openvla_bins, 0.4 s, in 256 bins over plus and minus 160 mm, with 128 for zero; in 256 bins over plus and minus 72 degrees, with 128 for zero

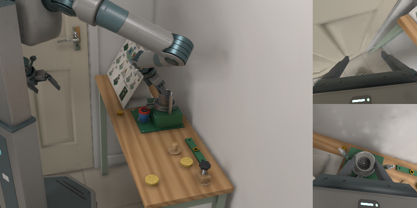R 45 -43 1857, 44 60 67, 47 48 -74, 67. L -624 -85 2144, 25 45 86, 97 -12 -22, 128. Base. Camera 1059, 5 -85 -52

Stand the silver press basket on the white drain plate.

128 130 129 128 128 128 126 128 128 128 128 128 128 255 128 128 128
